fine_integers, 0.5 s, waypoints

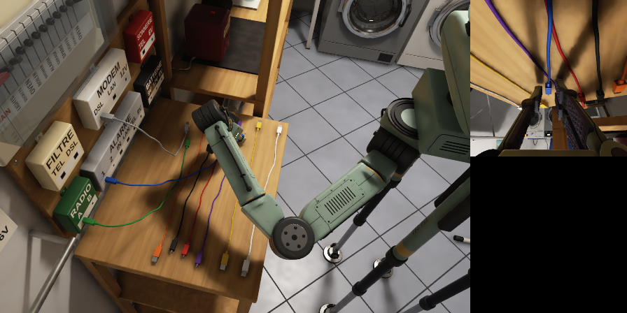R 646 -87 27, -24 -52 -82, 90 -43 0, 23. Base. Camera 540 638 873, 9 -60 -79, -97 -22 6
64613,-8691,2746,23009,14544,-7239,2288,0,0,0

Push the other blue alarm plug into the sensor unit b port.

64622,-8686,2668,23009,14544,-7239,0,4,1,1
